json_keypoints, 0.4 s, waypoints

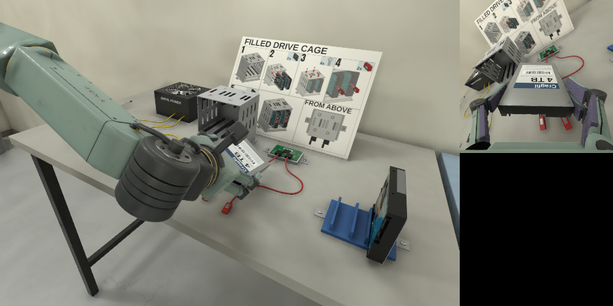R 696 -328 97, 90 -10 -43, -33 -80 -50, 101. Base. Camera 282 -429 368, 83 21 -51, 27 -96 4
{"arm": {"points": [588.2, -315.5, 148.6, 715.9, -279.1, 127.6, 676.1, -376.4, 67.1]}, "base": [0.0, 0.0, 0.000]}

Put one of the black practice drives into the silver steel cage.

{"arm": {"points": [592.1, -267.0, 133.9, 720.3, -238.4, 149.9, 696.2, -296.4, 57.7]}, "base": [-0.1, 0.0, 0.000]}
